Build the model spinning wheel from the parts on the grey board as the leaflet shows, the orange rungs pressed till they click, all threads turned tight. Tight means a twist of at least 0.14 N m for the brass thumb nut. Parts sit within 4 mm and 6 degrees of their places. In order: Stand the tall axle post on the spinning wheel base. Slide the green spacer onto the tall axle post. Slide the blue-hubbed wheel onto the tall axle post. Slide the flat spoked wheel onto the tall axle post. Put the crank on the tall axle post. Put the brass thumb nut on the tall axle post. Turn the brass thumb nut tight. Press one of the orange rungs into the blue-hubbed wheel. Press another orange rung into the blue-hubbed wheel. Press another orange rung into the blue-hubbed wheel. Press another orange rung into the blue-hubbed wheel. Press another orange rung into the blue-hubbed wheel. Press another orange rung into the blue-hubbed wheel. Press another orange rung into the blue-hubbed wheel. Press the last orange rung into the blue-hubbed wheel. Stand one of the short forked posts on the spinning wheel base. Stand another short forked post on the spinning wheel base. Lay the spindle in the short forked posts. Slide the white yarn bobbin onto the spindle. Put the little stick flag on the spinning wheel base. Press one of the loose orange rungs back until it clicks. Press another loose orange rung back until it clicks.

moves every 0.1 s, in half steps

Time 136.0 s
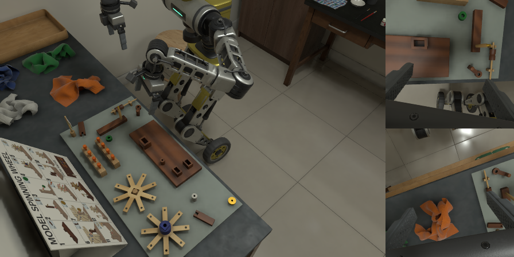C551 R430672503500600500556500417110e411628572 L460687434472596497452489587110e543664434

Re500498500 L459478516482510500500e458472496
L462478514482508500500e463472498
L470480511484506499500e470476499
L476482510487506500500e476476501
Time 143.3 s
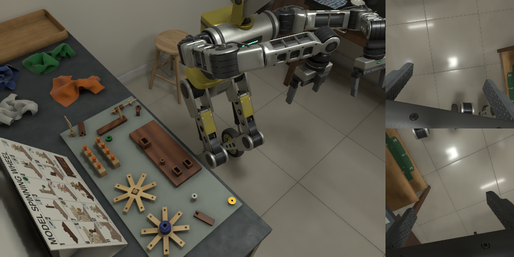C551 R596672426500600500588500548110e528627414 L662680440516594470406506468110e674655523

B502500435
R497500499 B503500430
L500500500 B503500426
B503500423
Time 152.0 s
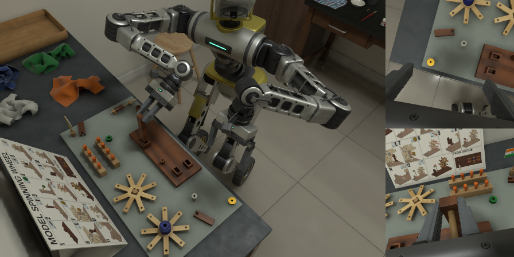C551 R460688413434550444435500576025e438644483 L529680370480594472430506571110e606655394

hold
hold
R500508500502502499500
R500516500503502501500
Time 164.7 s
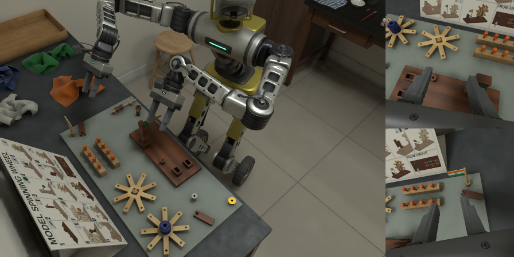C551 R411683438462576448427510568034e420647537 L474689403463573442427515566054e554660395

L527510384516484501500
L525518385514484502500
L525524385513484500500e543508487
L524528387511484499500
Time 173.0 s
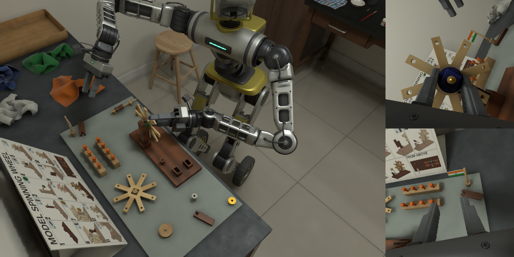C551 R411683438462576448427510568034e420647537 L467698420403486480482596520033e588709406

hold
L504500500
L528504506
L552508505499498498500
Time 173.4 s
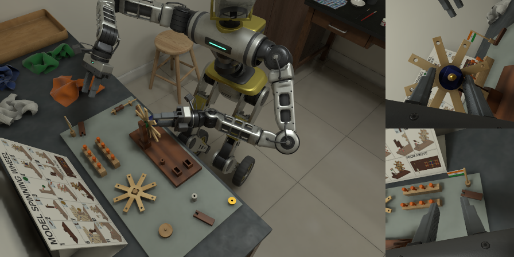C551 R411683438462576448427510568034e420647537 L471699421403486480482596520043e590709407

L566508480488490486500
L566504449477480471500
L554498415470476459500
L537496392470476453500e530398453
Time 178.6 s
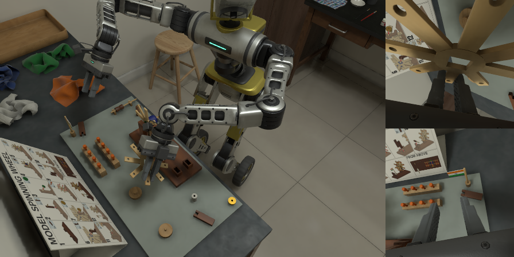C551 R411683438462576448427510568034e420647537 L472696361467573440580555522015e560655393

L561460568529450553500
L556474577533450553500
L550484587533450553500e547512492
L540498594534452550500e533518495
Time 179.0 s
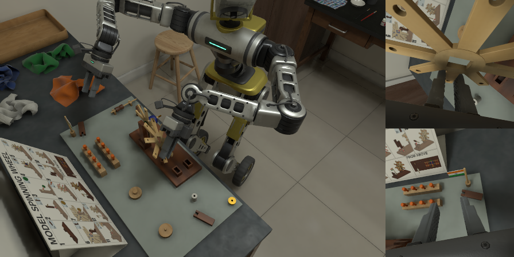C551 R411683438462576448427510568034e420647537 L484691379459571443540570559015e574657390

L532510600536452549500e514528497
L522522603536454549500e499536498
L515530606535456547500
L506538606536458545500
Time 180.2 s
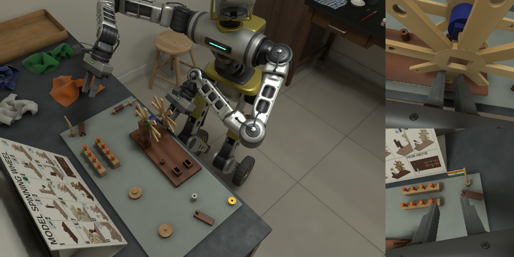C551 R411683438462576448427510568034e420647537 L477713427444567452436502577015e555691401

L462502474e498490496
L478498482
hold
hold
hold
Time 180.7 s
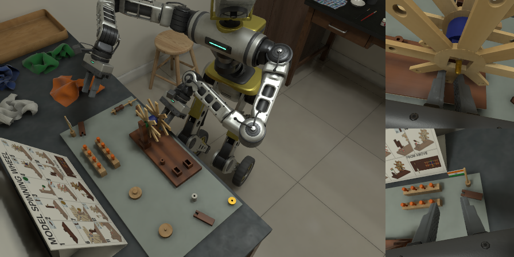C551 R411683438462576448427510568034e420647537 L473713424443567452436501577015e555690401

hold
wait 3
L495498494503500501500
L489498492
L490498494
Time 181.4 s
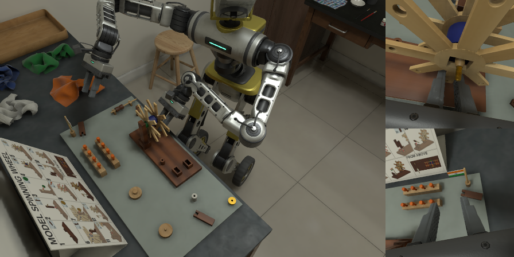C551 R411683438462576448427510568034e420647537 L472713423443567452436500577015e555690401

L494498496
L496500496
L496500496
L496500496
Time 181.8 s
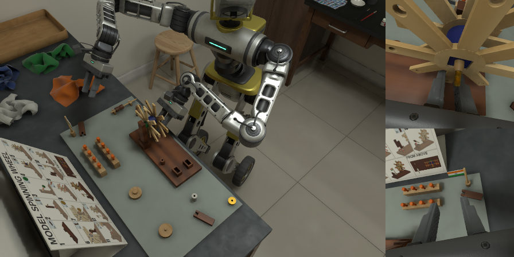C551 R411683438462576448427510568034e420647537 L471713422443567452436500577015e555690401

L496500496
L496500497
hold
hold
L500500500500500500510
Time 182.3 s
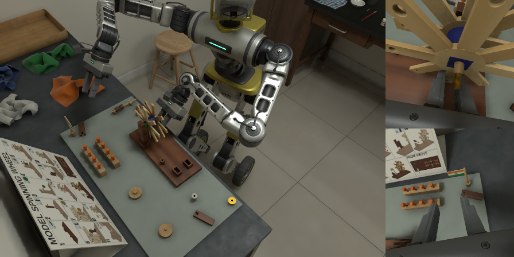C551 R411683438462576448427510568034e420647537 L471713422443567452436500577015e555689401

L500500500500500500509
hold
hold
R487500509 L512500510
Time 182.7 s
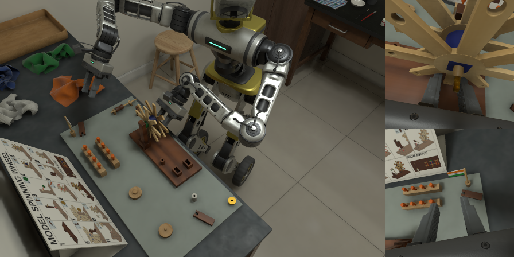C551 R411683438462576448427510568034e420647537 L470713422443567452436500577024e555689401

R466500526 L531500527499502498500
R445500541 L542506548498510487500
R431500550 L543516568496524470500e477492507
R440500541 L527522580495540453500
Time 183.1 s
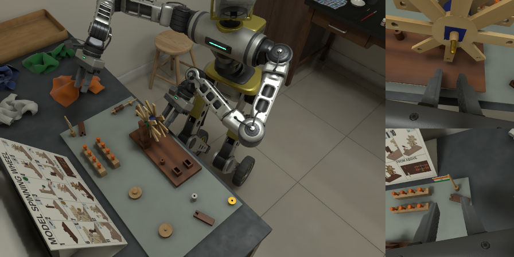C551 R403683444462576448427510568034e421650545 L477713429445570455440504580024e553690401

R470500521 L503524586496554444500
L478516581499562440500e427444523
L456504569503566443500e423432530
R500500500 L437492552506568450500
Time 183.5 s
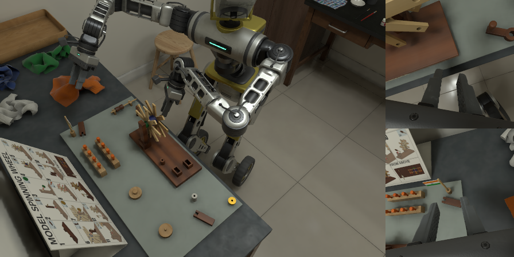C551 R397683448462576448427510568034e421651548 L475717448466590475490523597024e538680407

L423482539511568454500
L419476525514564462500
L420478513515558468500
L426486504514552475500
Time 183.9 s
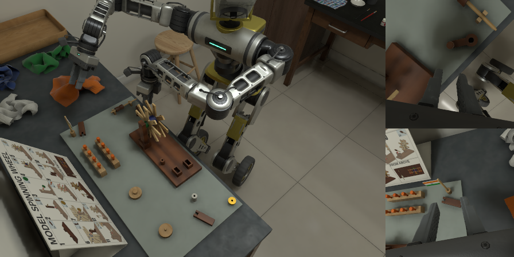C551 R397683448462576448427510568034e421651548 L458713454488599495541509591024e524671419

L443508502514546479500
L460528500513538485500
L479528499507524492500
hold
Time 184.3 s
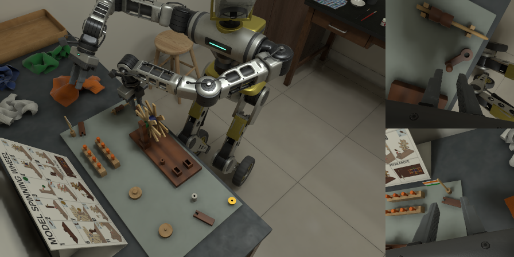C551 R397683448462576448427510568034e421651548 L449716455500600506564495576024e517670430

hold
hold
L499500498
L499504498500498500507
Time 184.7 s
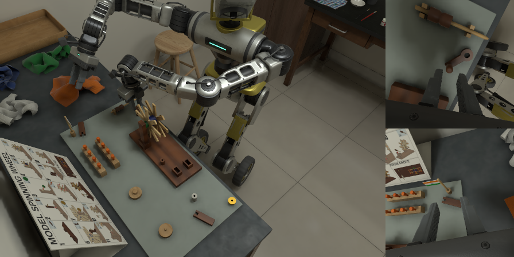C551 R397683448462576448427510568034e421651548 L449717455500600506565496576024e517670430

L498524501
L498544501
L498546501
L501536502
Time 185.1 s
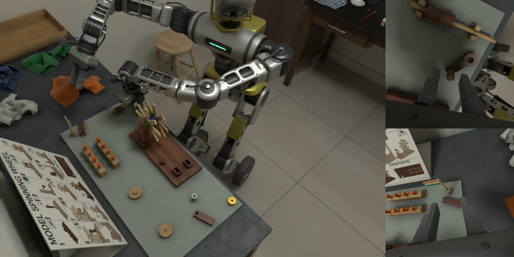C551 R397683448462576448427510568034e421651548 L448724455500600506564496576031e517674430

L501522502
L500512500
hold
L500502500
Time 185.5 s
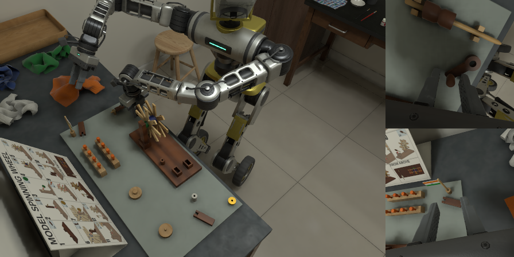C551 R397683448462576448427510568034e421651548 L448727455500600506564496576031e517676431

hold
hold
L500500500500500500469
hold
hold
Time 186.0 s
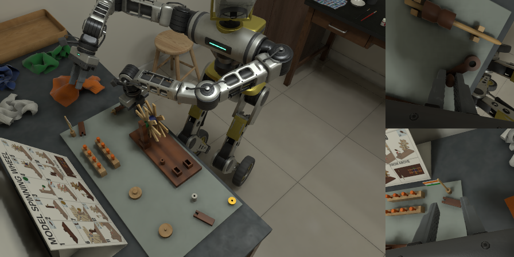C551 R397683448462576448427510568034e421651548 L448727455500600506564496576012e517676431

hold
L500488500497492504500
L501468497490478512500
L504456491485460523500
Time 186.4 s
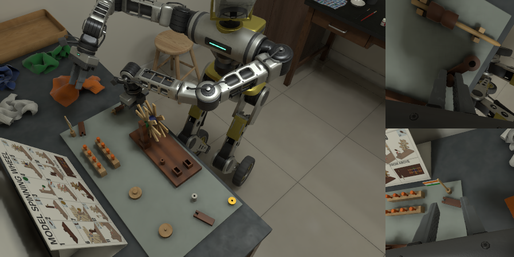C551 R397683448462576448427510568034e421651548 L448724455496600503558501581011e518675429

L511460486479440535500e529486450
L516470483479428544500
L521476483483426551500
L525480483488430557500
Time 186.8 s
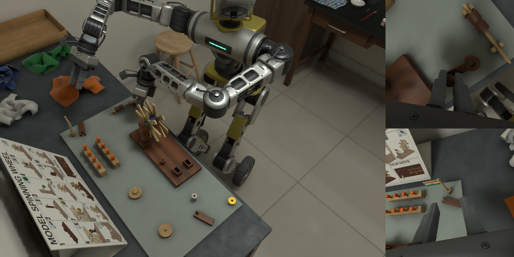C551 R397683448462576448427510568034e421651548 L451717451469593479510525596011e525674418

L527482482494432564500
L529484481500436567500
L530486480504440570500
L533486481508444574500
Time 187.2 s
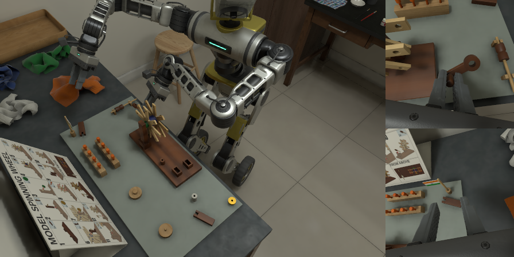C551 R397683448462576448427510568034e421651548 L458713447444570456454517587011e531680413

L535486480510450578500
L537486479512458581500e532550493
L541484479515464584500e535546494
L546484479519472587500e541548493
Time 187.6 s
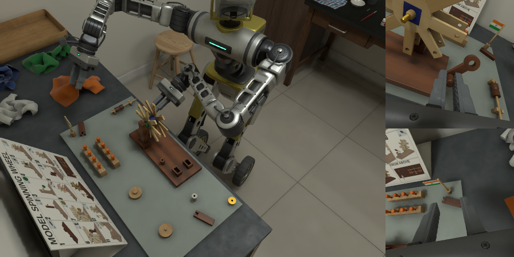C551 R397683448462576448427510568034e421651548 L466710443428536440431474567011e538691412

L550486479520478589500e553560494
L558490473516486577500e578574495
L570492465511492557500e605574490
L555494457506496535500e602552489
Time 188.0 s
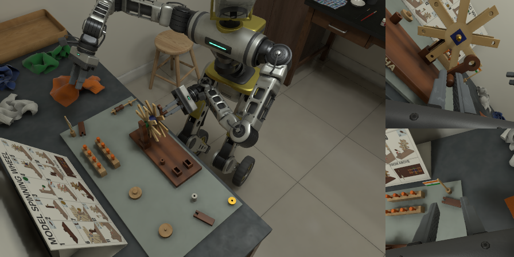C551 R397683448462576448427510568034e421651548 L479709437425503434450432554011e555705410

L512496452e571524489
L485498461e535508494
L488500481
hold
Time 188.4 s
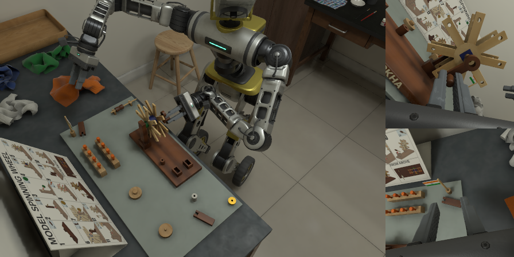C551 R397683448462576448427510568034e421651548 L480708430425499434454429553011e564709409

L500500500
hold
L494500496
L486500489
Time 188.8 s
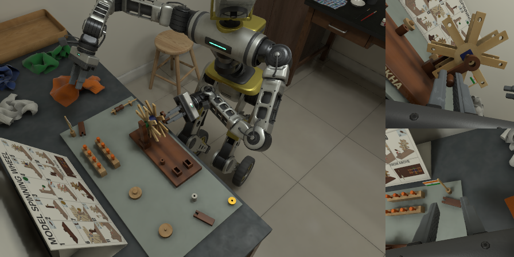C551 R397683448462576448427510568034e421651548 L479708429425499434454429553011e564708409

L482500487499500503500
L484500486
L486498489500502500500
L488498490
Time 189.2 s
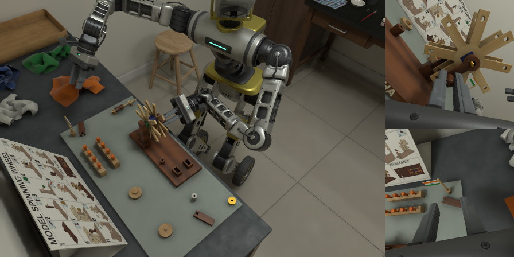C551 R397683448462576448427510568034e421651548 L475708427425499434455429553011e564708408

L490500489
L491500491
L492500493
hold
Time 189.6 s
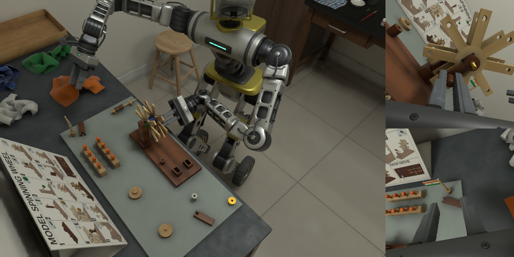C551 R397683448462576448427510568034e421651548 L474708425425499434455429553011e564707408

hold
hold
L500500500500500500532
hold
hold
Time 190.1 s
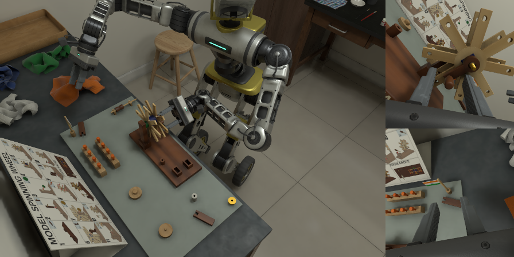C551 R397683448462576448427510568034e421651548 L474708425425498434455429553042e564707408

hold
L512502510e497500499
L532502529e502506504
L547498523504500489500
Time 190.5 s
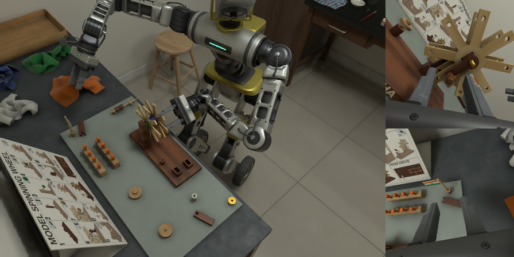C551 R397683448462577448427510568034e421651548 L477708428425498434455429554043e564707408

L555494493513500469500
L551488454518500455500
L546484421520504450500e566432445
L543482402520506450500e580412442
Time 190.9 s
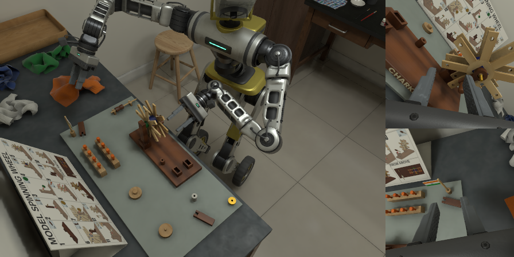C551 R397683448462576448427510568034e421651548 L486707422427523436439437547043e575700400

L545484397521506452500e589404451
L550490399521506453500
L554492399521508453500
L558496402524510454500
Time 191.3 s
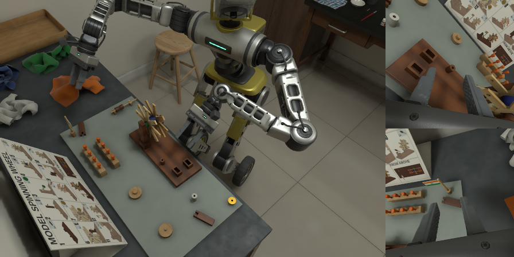C551 R397683448462576448427510568034e421651548 L497703400438556445422455543043e594681393

L563500403525510456500
L569504410525512456500
L575508413525514456500
L579514416527514455500
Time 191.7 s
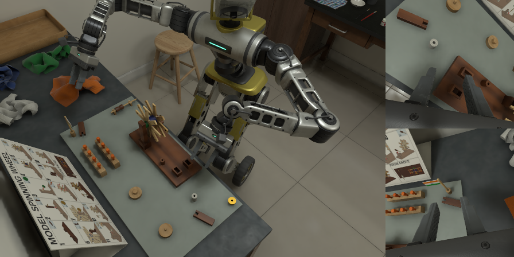C551 R397683448462576448427510568034e421651548 L511703379456581462414474543043e606671394

L585520419528516457500
L588530429529518459500e496484497
L589540437530518458500e486486494
L574550452528516462500
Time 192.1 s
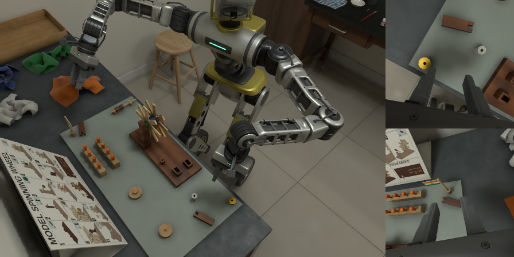C551 R397683448462576448427510568034e421651548 L532709361485598488414493551043e606668394

L552560470522512469500
L530552487514508479500
L512526496
L504506498
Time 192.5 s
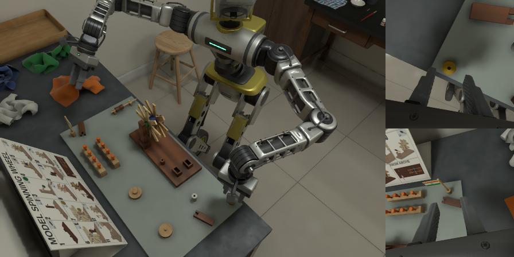C551 R397683448462576448427510568034e421651548 L539718357500600501417499556043e602670393

hold
hold
L500524500
L500546500
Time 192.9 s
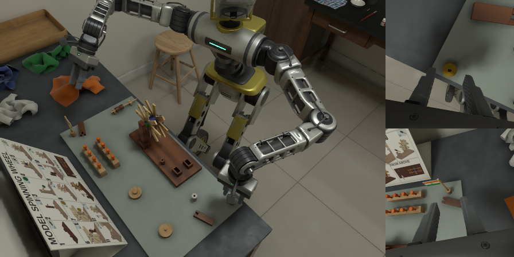C551 R397683448462576448427510568034e421651548 L539722357500600500417500556043e602670393

L500548500
L498534501
L498522501
L500512500
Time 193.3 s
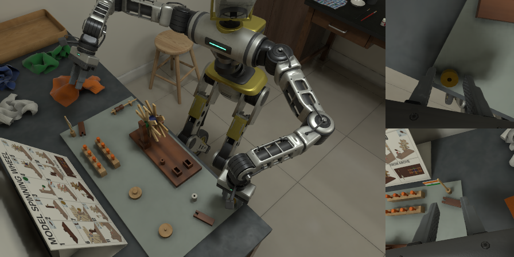C551 R397683448462576448427510568034e421651548 L539728357500600500417500556043e602673393

L500506500
hold
hold
hold
L500498500499500498460
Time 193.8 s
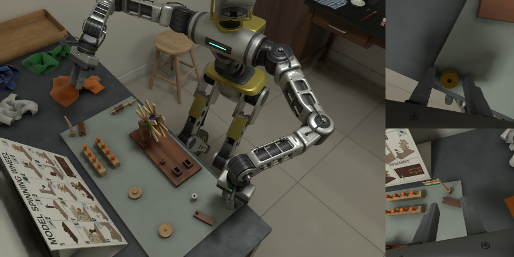C551 R397683448462576448427510568034e421651548 L539729357500600500417500556043e602674393

L500498500499500498460
L500500500500500500471
L500500500
L496486502
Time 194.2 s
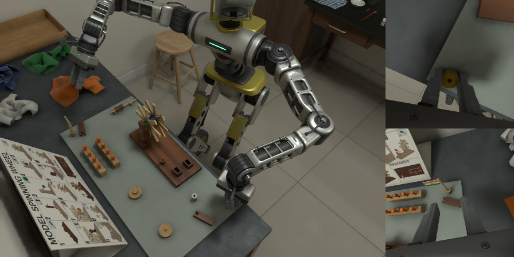C551 R397683448462576448427510568034e421651548 L539729357500600500417500556024e602674393

L490462507
L470446524
L445446546
L423454565496496504500
